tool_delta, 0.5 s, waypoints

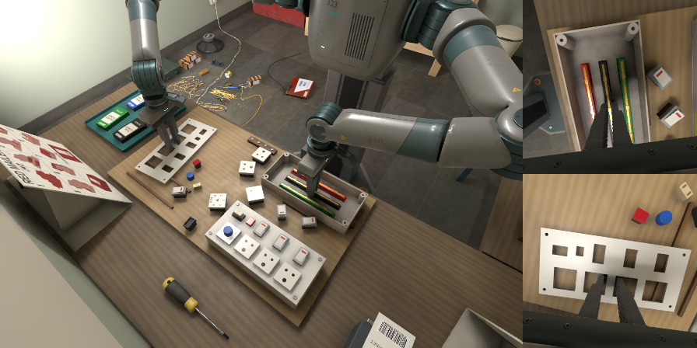R -321 692 681, -1 100 -1, -50 -2 -87, 25. L 130 689 479, 0 100 0, -61 0 -79, 8. Base. Camera 727, -2 79 62, 100 3 0

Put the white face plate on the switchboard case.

R500502504500500500475 L501501501501500500492 B500500500
